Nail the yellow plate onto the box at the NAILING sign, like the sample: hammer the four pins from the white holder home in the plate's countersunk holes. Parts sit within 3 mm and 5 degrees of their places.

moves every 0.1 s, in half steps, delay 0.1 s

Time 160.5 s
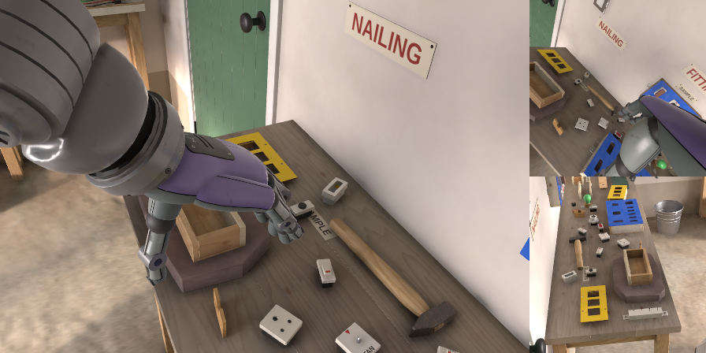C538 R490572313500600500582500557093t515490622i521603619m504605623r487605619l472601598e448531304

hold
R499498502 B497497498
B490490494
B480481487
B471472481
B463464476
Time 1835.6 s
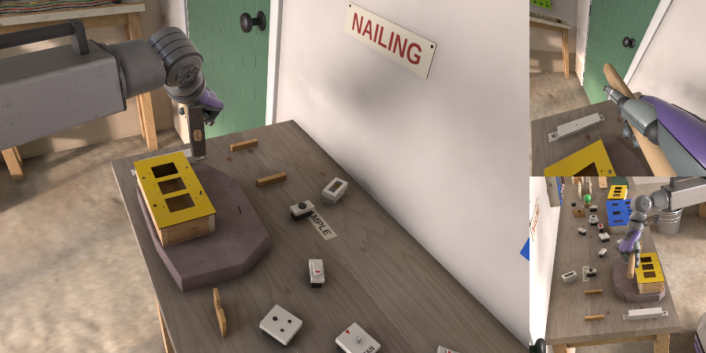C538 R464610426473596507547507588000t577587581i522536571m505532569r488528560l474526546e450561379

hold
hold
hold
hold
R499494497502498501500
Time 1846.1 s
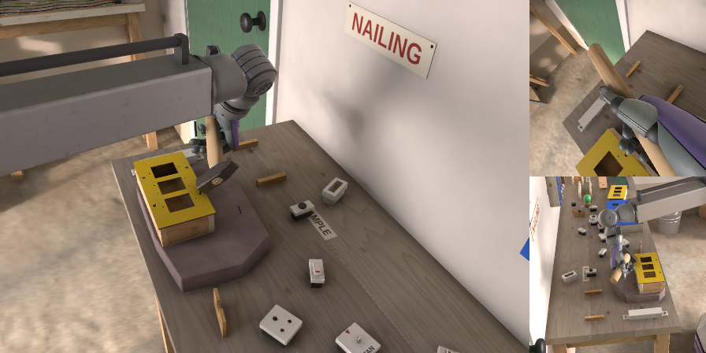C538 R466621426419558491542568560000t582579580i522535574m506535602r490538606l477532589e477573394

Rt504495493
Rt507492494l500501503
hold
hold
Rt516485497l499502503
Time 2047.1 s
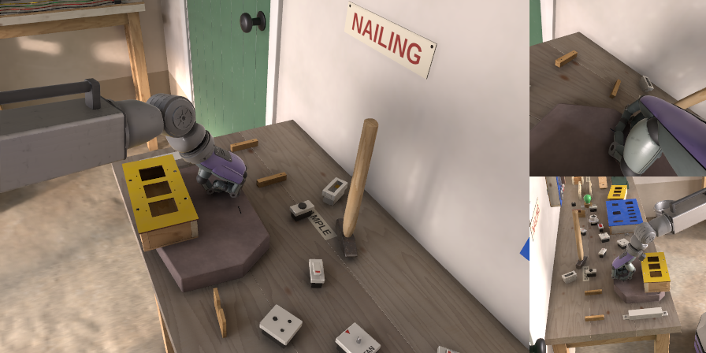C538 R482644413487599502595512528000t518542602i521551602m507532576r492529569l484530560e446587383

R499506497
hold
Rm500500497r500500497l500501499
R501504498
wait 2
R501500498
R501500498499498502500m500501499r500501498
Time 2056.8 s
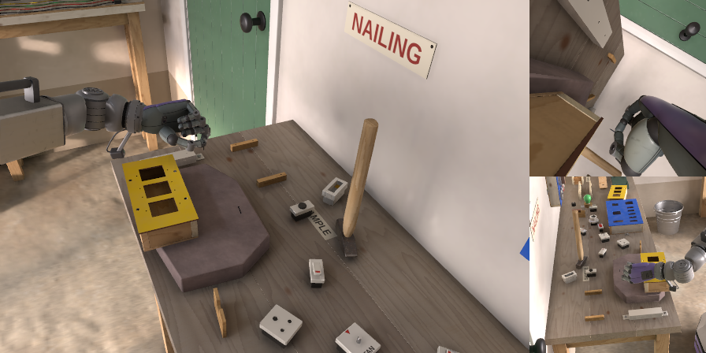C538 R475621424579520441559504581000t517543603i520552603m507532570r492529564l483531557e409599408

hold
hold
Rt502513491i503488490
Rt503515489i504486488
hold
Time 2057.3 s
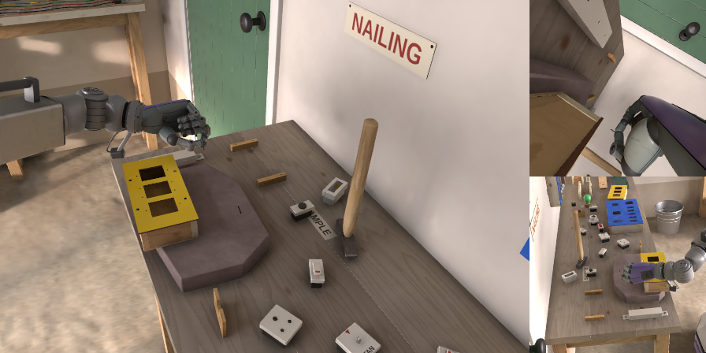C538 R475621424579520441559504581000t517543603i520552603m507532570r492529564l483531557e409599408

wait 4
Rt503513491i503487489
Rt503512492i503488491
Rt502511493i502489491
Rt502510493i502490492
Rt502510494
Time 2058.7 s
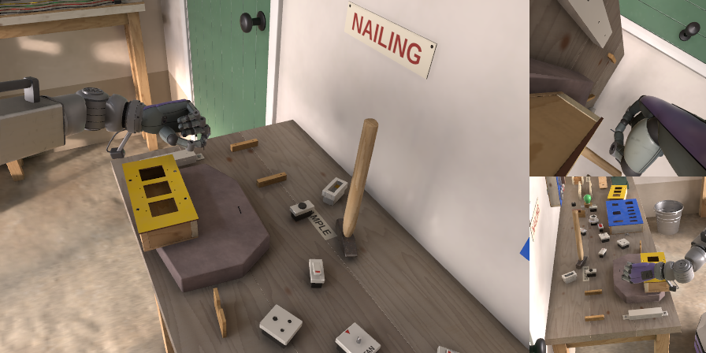C538 R475621424579520441559504581000t517543603i520552603m507532570r492529564l483531557e409599408

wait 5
Rt503514491i503487489
Rt503512492i503488491
Rt502511493i502489491
Rt502510493i502490492
Rt502510494
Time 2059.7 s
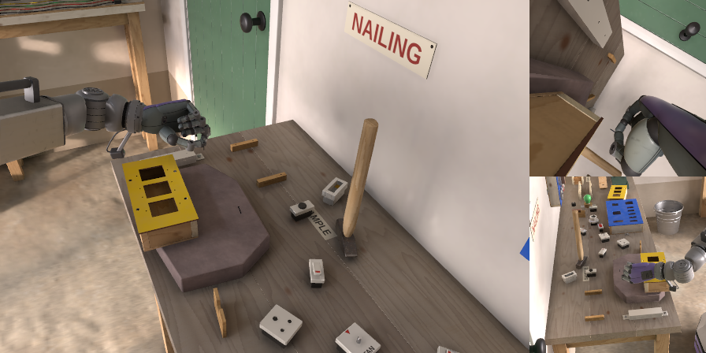C538 R475621424579520441559504581000t517543603i520552603m507532570r492529564l483531557e409599408

Rt502509494i502491492
Ri502491493
hold
hold
Rt502513491i503488490
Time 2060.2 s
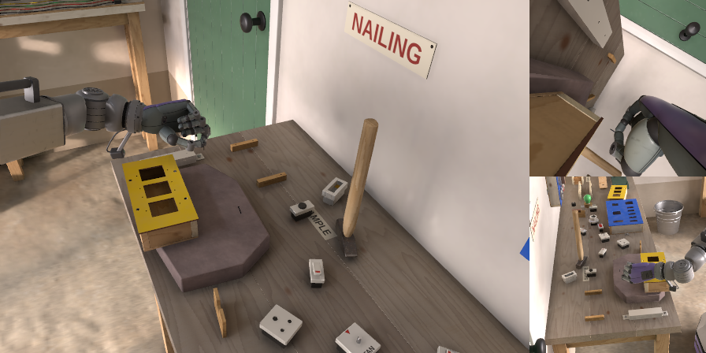C538 R475621424579520441559504581000t517543603i520552603m507532570r492529564l483531557e409599408

Rt503515489i504486488
hold
hold
hold
hold
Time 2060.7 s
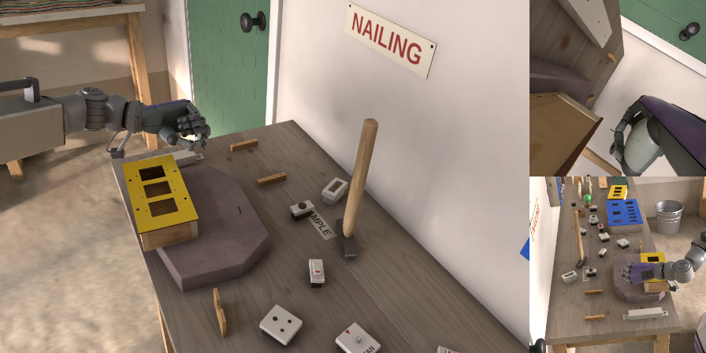C538 R475621424579520441559504581000t517543603i520552603m507532570r492529564l483531557e409599408

hold
Rt503513491i503488490
Rt502511493i502490492
Rt502509494i502491493
Rt502508495i502492494
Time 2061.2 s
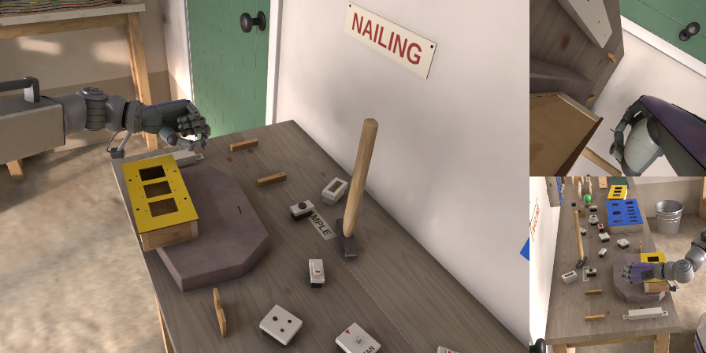C538 R475621424579520441559504581000t517543603i520552603m507532570r492529564l483531557e409599408

Rt501507496
Ri501493495
Rt501506496
Rt501506497i501494495
hold
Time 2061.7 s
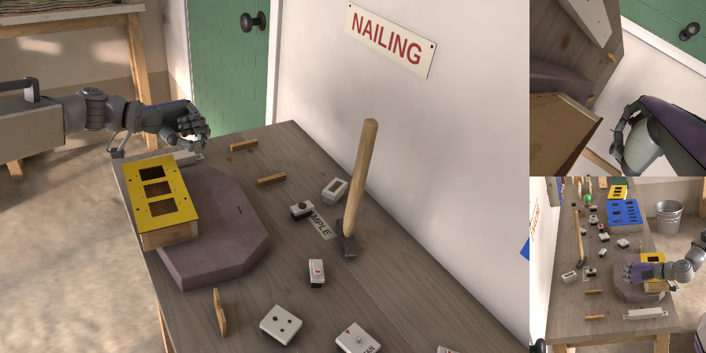C538 R475621424579520441559504581000t518543603i521552603m507532570r492529564l483531557e409599408

Rt501509494i501491493m500500501r499500499
Rt501510493i501490492
Rt501506496i500493494
Rt501503499i501496497m500500501r500501500l501500502
Rt501502499i501497497m500501504r500501502l501500504
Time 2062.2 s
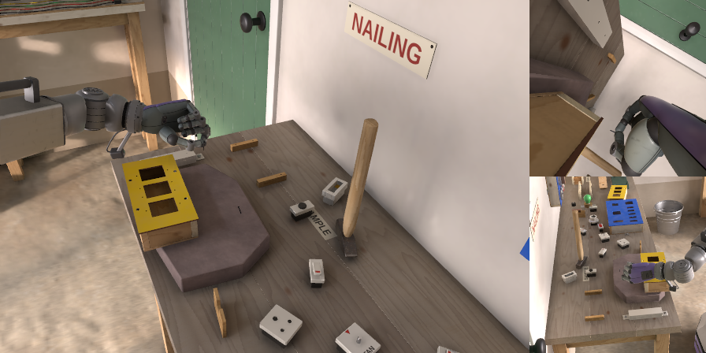C538 R475621424579520441559504581000t517543603i520552603m507532571r492529564l483531557e409599408

Rm500501506r500501504l500500506
Rm500501506r499500504
Rm500501504l500500504
Rr500500501
hold
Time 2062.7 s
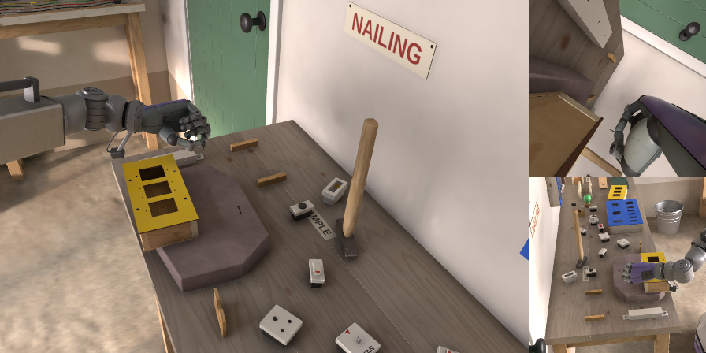C538 R475621424579520441559504581000t517543603i521552602m507534578r492530570l482531563e409599408

hold
Rr500500499
Rm500499499r500500498l501500500
hold
hold
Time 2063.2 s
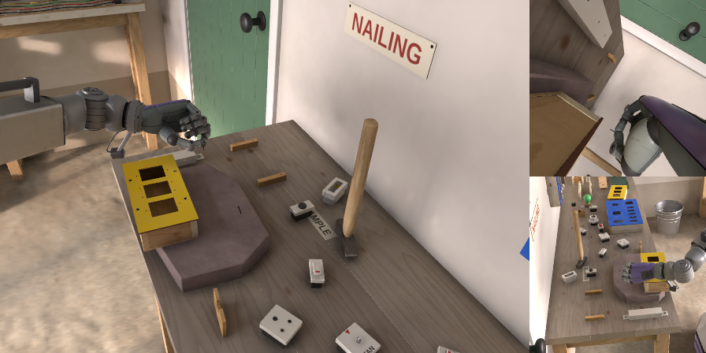C538 R475621424579520441559504581000t517543603i521552602m507534578r492530570l483531563e409599408

Ri500496497
Rt501503499i500495497m500501501r499500500l501501501
Rt501504498
Rt501502499i501496497
Rm500500502l500500502
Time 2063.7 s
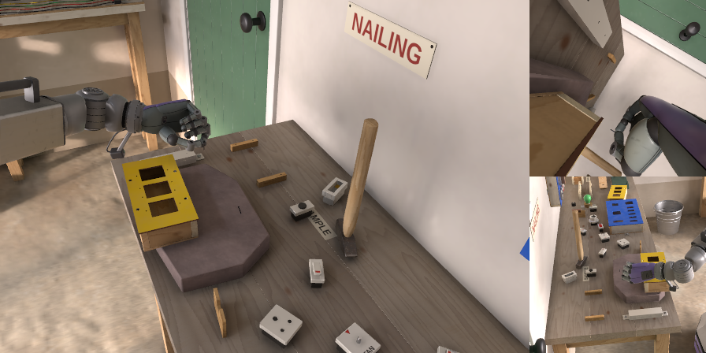C538 R475621424579520441559504581000t517543603i520552603m507534578r492530571l483531563e409599408

Rt501503498i501495496
Rt500504498m500500501
Rt501505497i501494496m500500499l501500501
Rm500500498r500500498l501500499
Rt501506496i501493495m500499497r500500496l501500498
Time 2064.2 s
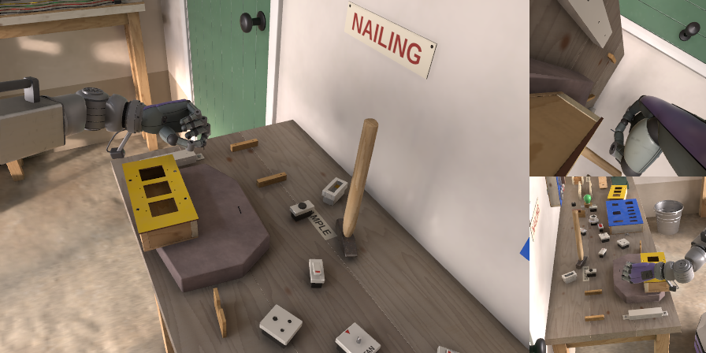C538 R475621424579520441559504581000t517543603i520552603m507534579r491530571l482531564e409599408

Ri502493495m500499496r500499496l501500497
Rt501506497m500499496r500499496l501500497
Rt501505497i501494495m500499496r500500496l501500497
Ri501495496m500500496r500500496l501500497
Rt501504498r500500496
Rm500500497
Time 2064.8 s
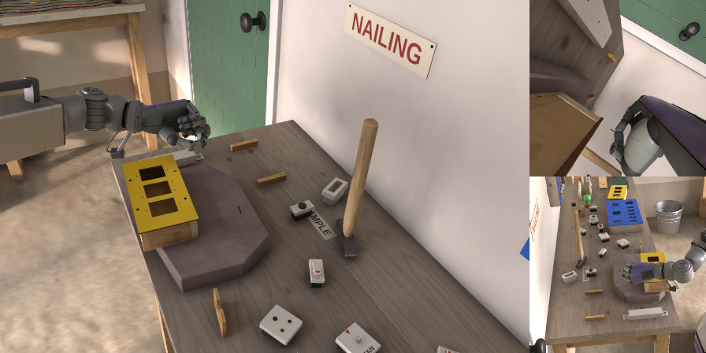C538 R475621424579520441559504581000t517543603i520552603m507533572r492529565l482531558e409599408

Rt501505497i501494495m500500499
Rt502511493i502490492m500500501r500501500l501500502
Rt502512492i502489491
Rm500500502
Rt502508495i501491493m500500502r499500500l501501502
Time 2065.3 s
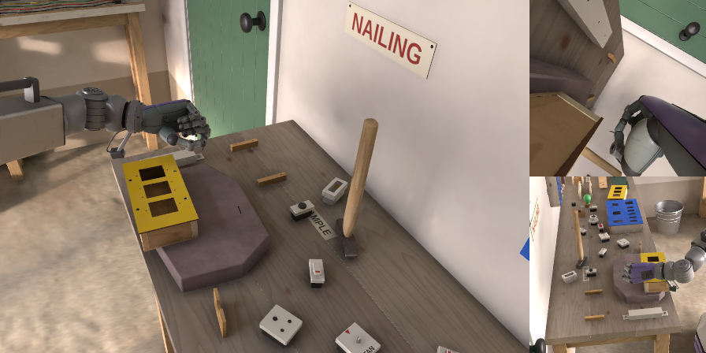C538 R475621424579520441559504581000t517543602i520552603m507533572r492530565l483530558e409599408

Rt502505497i501494495m500500503r499500501l501501503
Rt501502499i500497497m500501504r499500503l501501504
Ri500497497m500501505r500500504l501500505
Rm499500505
Rm499502508
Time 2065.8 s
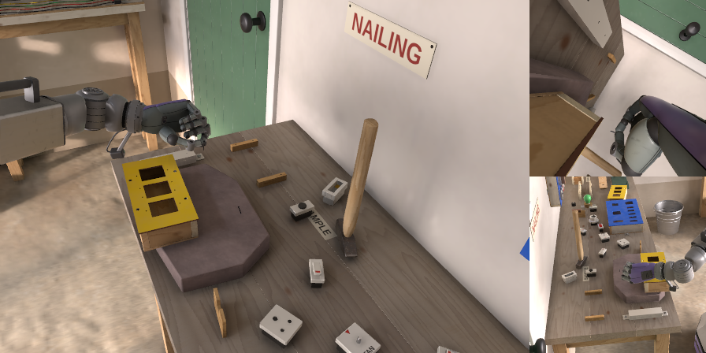C538 R475621424579520441559504581000t517543602i520552602m507533577r492530570l483531562e409599408

Rm499502507
Rm499502507
Rm500501505
Rm500500505
Rm500500504
